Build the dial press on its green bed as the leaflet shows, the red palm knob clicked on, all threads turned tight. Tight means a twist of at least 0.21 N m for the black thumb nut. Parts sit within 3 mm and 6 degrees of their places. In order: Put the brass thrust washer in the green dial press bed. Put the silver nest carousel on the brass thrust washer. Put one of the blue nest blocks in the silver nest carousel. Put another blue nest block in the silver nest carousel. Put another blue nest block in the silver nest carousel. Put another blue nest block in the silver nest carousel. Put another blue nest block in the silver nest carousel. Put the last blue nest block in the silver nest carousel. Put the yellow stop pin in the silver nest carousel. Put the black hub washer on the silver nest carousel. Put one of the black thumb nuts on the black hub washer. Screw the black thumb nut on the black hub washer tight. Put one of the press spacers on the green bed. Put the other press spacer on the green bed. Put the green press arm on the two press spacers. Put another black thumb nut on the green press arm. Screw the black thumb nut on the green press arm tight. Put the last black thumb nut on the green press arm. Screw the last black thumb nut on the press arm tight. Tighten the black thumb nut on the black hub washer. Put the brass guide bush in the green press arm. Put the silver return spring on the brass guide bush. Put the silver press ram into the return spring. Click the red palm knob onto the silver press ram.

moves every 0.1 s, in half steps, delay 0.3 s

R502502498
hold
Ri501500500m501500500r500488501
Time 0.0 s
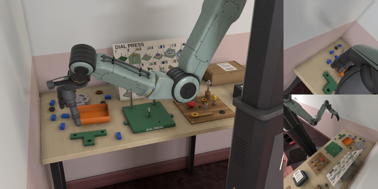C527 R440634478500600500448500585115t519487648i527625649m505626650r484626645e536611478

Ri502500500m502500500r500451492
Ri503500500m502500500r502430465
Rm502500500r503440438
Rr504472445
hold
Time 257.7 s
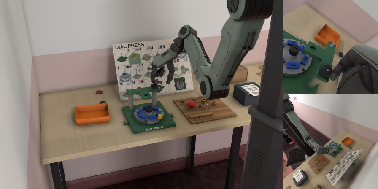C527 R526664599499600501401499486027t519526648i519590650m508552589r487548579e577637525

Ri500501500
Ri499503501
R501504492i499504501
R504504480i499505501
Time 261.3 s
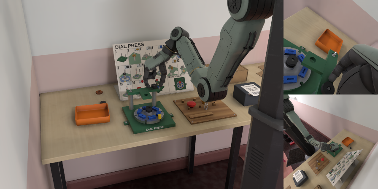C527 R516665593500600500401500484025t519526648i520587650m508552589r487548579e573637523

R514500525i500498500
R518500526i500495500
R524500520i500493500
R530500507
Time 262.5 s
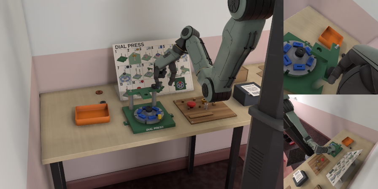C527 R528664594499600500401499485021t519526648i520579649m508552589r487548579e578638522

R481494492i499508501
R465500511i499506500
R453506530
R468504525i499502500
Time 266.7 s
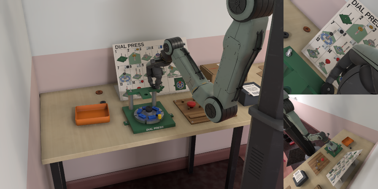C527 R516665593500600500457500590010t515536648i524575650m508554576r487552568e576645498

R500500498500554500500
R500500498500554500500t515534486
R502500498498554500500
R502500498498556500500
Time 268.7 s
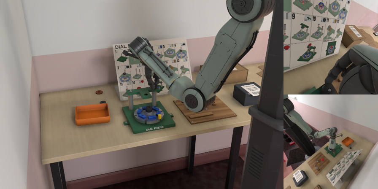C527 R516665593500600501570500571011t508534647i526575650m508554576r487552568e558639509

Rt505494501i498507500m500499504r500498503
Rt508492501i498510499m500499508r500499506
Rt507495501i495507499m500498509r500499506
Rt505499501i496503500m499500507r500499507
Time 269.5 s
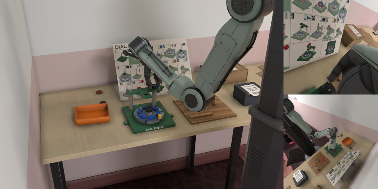C527 R516665593500600500571500571024t518526649i520586650m508552586r487550576e557639509

R502500496500420500500
R502500496502418500500
R502502498502422502500
R500502498502426502500
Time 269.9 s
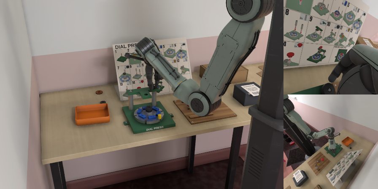C527 R516665593500600499542501591023t519527649i520585650m508553589r487548580e563641505

R500500498502428500500
R502500498502430500500
R502500498500432502500
R502500498500432502500
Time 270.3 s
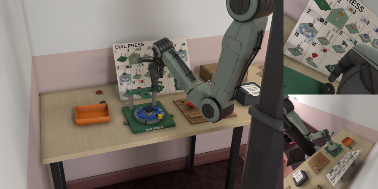C527 R516665593501600500484500599023t519527649i520585650m508553589r487548580e573645499

R502502498500430502500
R502502498500428502500
R502500498500428500500
R502500498500450500500
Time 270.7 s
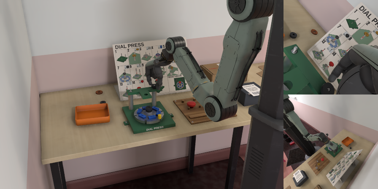C527 R516665593500600500436500577023t519527649i520585650m508553589r487548580e577645499

R502500498498480502500
hold
hold
hold
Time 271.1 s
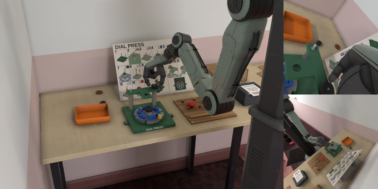C527 R516665593500600501409500542023t519527649i520585650m508553589r487548580e576643507

hold
Rt501502500i500498500
Rt500504500i500495500
Rt500504500
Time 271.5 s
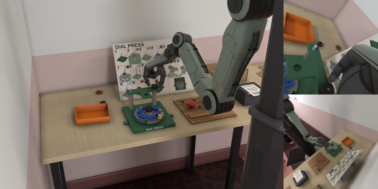C527 R516665593499600500409500542023t519527649i520585650m508553589r487548580e576643508

Rt500504500i500495500
Rt500504500i500495500
Rt500504500i500495500
Rt500501500i500498500
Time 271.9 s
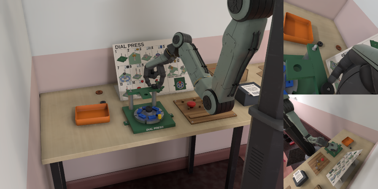C527 R516665593499600500409500542017t519531648i520581650m508553589r487548580e576643508

Rt501514497i502486496m500500498r500500498
Rt503526491i505474490m500499496r500500496
Rt504534487i506467486
R502500498500506500500m500500496r500500496
R500500498500528500500t504534487i504467486m500500496r500500497
R500500498500546500500i503467486m500500496r500500497
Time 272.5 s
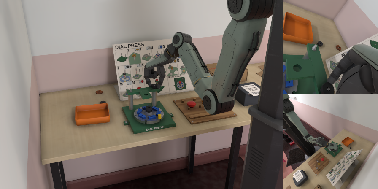C527 R516665593499600500409500542011t519534648i522577650m508552587r487548577e576643508

R500500498502552500500m500500496r500501497
R500500498502554498500
R500500498500554500500t509534487m500500496r500501497
R502500498500554500500t512533488r500501497
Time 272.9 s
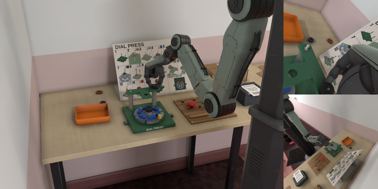C527 R516665593499600499422500563010t516535648i524576650m508552582r487548573e577644504

R502500498500554500500t515533487i503470487m500501497
R502500498500554500500
R502500496500554498500t518534487m500502499r500502499
R502500496500492500500t520533488i501471487m500501499
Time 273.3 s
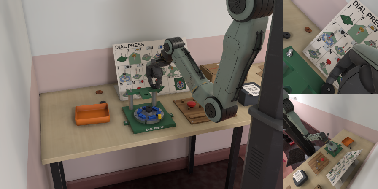C527 R516665593499600500455500589008t511536647i524574649m508552577r487550569e576645499

Rt523532488r500501499
hold
R504500498
Rt523534487i504472488
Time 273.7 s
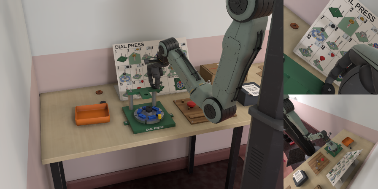C527 R516665593499600500466500594008t510536647i524574649m508554576r487552568e575645498

Rt517528491i503477491
Rt507511498i500491497
Rt499500500i499500500
Rt499499500i499500500
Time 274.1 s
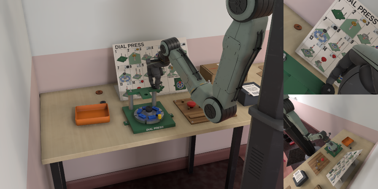C527 R516665593499600500465500594009t511536647i524574649m508554576r487552567e576645498

Ri499500500
R502500496500502500500t501499500i499500500
Rt501498499i499502499
R502502498t504493500i499506499m500499503r500499503
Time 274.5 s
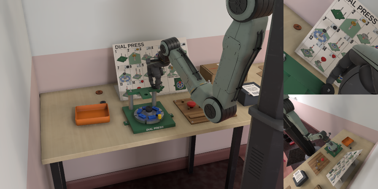C527 R516665593499600500465500594012t509534647i523576650m508554576r487552567e576645498

Rt507493501i498509500m500498508r500498507
Rt507496501i498508500m500498509r500497508
R502500498t505499501i499503501m500499508r500498508
R502490496t503501501i500499501m499500506r500499505
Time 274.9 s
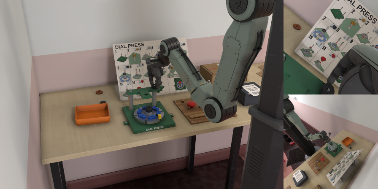C527 R516665593499600500466500594018t512530647i521580649m508553577r487551569e576645498

R500478496i500498500m500500503r500500503
R490470499500496500500m500501502r500500502
R478470502500490500500t501500500m500501502
R457478506500484500500
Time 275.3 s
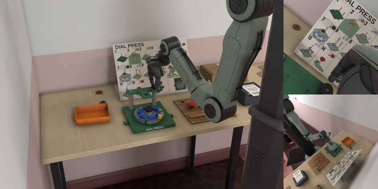C527 R516663593499600500466500594022t518528649i520585650m508552587r487548578e576645498

R435490508500480500500
R417502511500476500500
R407510512500474500500
R405514512502474500500
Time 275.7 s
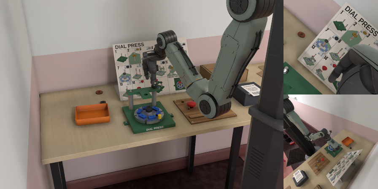C527 R509658594499600500458500591021t519528649i520584650m508552589r487548580e572644503

R405518512502472500500
R405524512500472502500
R405528512500474502500
R407534512502474502500
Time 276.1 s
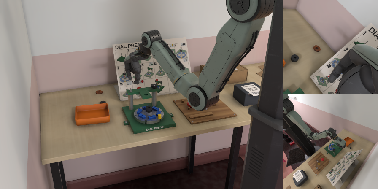C527 R488660598501600499440501580021t519528649i520584650m508552589r487548580e562639512

R413536510502474502500
R421540509502474502500
R433542508502478502500
R451540504502482502500
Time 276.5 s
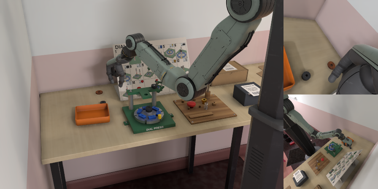C527 R466667601501600499425502566021t519528649i520584650m508552589r487548580e551633520

R468538501502486504500
R484532501502490504500
R494524497502494502500
R500514498
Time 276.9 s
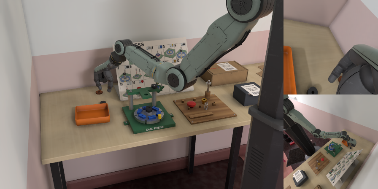C527 R452675604501600499415502553021t519528649i520584650m508552589r487548580e543625526

R502506496500498500500
R504500496
hold
hold
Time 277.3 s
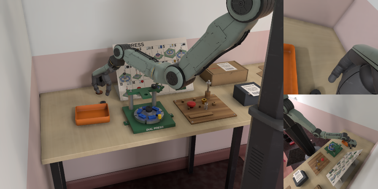C527 R450680604501600500413501549021t519528649i520584650m508552589r487548580e541624528

hold
hold
R500498496
hold
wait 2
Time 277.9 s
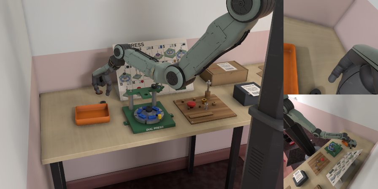C527 R451680604501600500413501549021t519528649i520584650m508552589r487548580e541624528

R502516496t500498500i499502500
R501536494500498502500
R501550492
R503552494
R503542494
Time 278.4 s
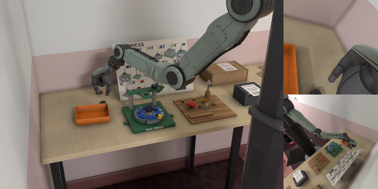C527 R450681604501600500413501549022t519527649i520585650m508552589r487548580e541624528

R505526494
R505512494
hold
hold
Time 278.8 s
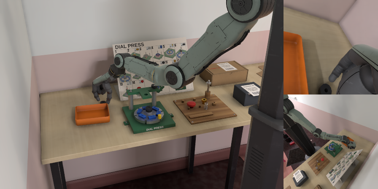C527 R450692603500600499412500548024t519526649i519586650m508553590r487548580e541623528

Rt500503500i500499500
Rt500506500i500496500
hold
Rt500505500i500496500
Rt500505500i500496500
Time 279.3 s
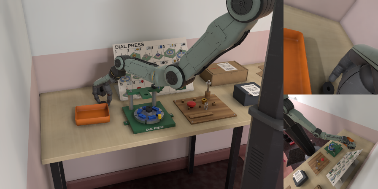C527 R450693603500600500412500548023t519527649i520586650m508553590r487548580e541624528

Ri500496500
Rt500504500i500496500
Rt500502499i500498499
Rt501507498i501493498m500500498r500500498
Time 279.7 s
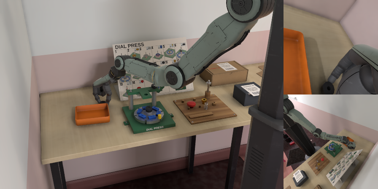C527 R450693603500600500412500548014t519534649i520581650m508553590r487548580e541624528

Rt502513496i502488497m500499496r500500496
R502496496t502515496i502486497
R502484496m500500496r500500496
R502470496502498500500m500500496r500500497
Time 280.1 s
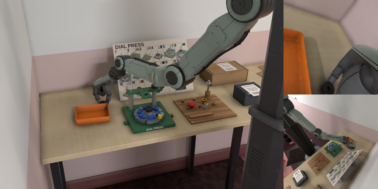C527 R450693603500600500412500548012t519535648i520579649m508553589r487548579e541624528

R509456493502492500500m500500496r500500497
R519446490500486500500m500500496r500501497
R536440483498482500500
R550438474498478500500m500500496r500501497
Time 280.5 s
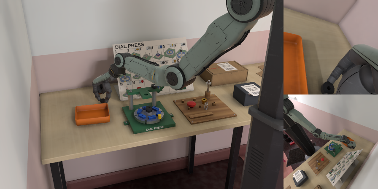C527 R450689603500600500412500547010t519536648i521578650m508552583r487548574e542624527

R563438469500474500500
R569438466500474500500m500501497r500501497
R571440464498474498500
R571442464496472498500
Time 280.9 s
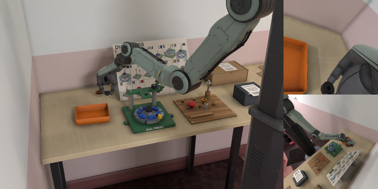C527 R459675599499600501406499533010t519536648i521578650m508552579r487549570e547628525

R569448466496474498500i502487496m500501499r500502499
R565458470498478498500
R555466473498480498500
R544474478498484498500
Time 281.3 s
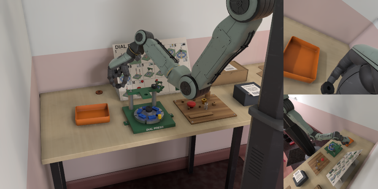C527 R474662591499600501401499514011t519536648i521578650m508553577r487550568e555633523

R534486483498488498500
R523498488498492500500
R513500493
hold
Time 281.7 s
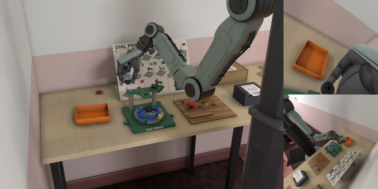C527 R485655586500600501400500500011t519536648i521578649m508554576r487552567e560635522

R502500498498500498500
hold
hold
R500514498
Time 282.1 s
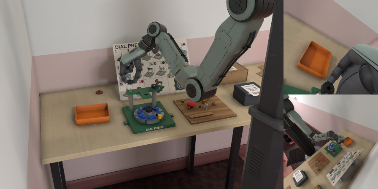C527 R488655585499600500400499498011t519536648i521578649m508554576r487552567e561635521

R500528498
R502528496502500502500
R502522498
R502516498
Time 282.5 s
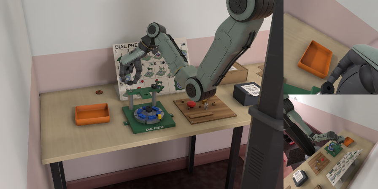C527 R487657585500600499400500498011t519536648i521578649m508554576r487552567e561635521

R502510498
R502508498
R500508498
R500508496
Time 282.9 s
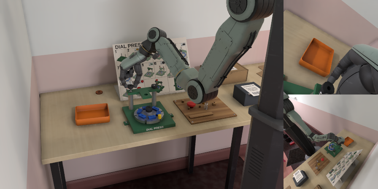C527 R487661585499600500400499498011t519536648i521578649m508554576r487552567e563637520

R502506496
R502506498t503514496
R502508498
hold
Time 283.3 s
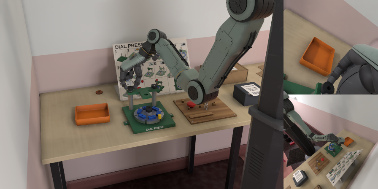C527 R487663585499600500400499498011t519536648i521578649m508554576r487552567e563637519

hold
Rt502511498i501490498
R500502498t501504499i501497499
Rt500499500i500501500
hold
Rt500499500
Ri499501500
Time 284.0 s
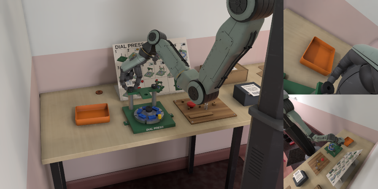C527 R487664585499600500400499498012t519535648i521579650m508554576r487552567e563637519

Rt500497500i499503500
Rt500492500i499507500m500499504r500498503
Rt500491500m500500507r500497507
Rt500494500m500500507r500497508
Rt500498500i500501500m500500507r500498507
Rm500500503r500499505
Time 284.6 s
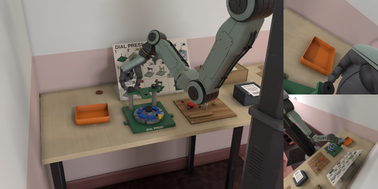C527 R487664585499600500400499498018t519531648i520583650m508554577r487552568e563637519

R504500498m500500503r500500504
R514500497m500500503
R522498498
R521498512
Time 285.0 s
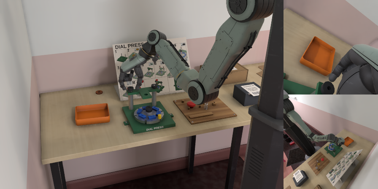C527 R487664585499600500400499498026t519525648i520587650m508553585r487548577e563637519

R516500524500498498500i500498500m500499502
R520502524i500495500
R527502516500498500500i500494500
R532500503i500493500
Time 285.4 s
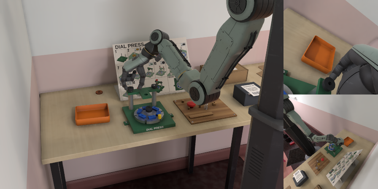C527 R491664586499600500400499498028t519525649i519591650m508553588r487548580e564637519

R531500489500498500500i501493499
R524500474i501492499
R515502463500496498500i501493499
R504504458
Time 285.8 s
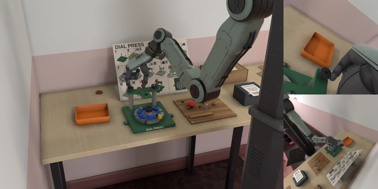C527 R495664590500600500400500496027t519525649i519590650m508552590r487548580e566637521

R491504461500496500500i500502500
R481504470i499504501
R474502482i499506501
R472502496500498500500i499507501
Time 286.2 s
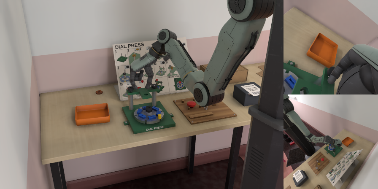C527 R499663585500600501400500496022t519525649i520580649m508552590r487548580e568639516

R471502509500496500500i498509501
R476500522i498510501
R483500535i497511501
R496502542500500500500
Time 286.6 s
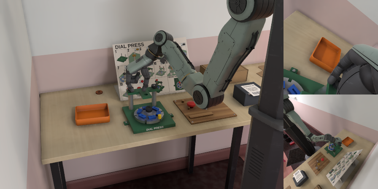C527 R494664580500600500400500493021t519525649i521580649m508552590r487548580e567639515

R511500537
R520498526i499498500
R525500512502498500500i500496500
R528500498i500496500
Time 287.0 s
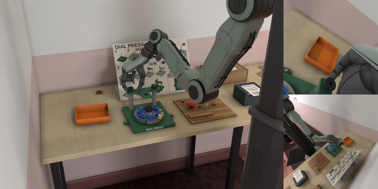C527 R491664586500600500400500491027t519525649i519592650m508552590r487548580e564636521

R527500488500498500500i501495499
R522502474i501494499
R517502461500496500500i501493499
R506502452i501496500
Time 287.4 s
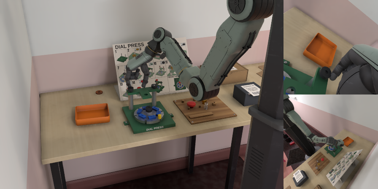C527 R496664590500600500400500490028t519525648i519592651m508552590r487548580e565636523

R490504455
R479506468498496498500i499504501
R475506484498496500500i499506501
R472502500500496500500i499506501
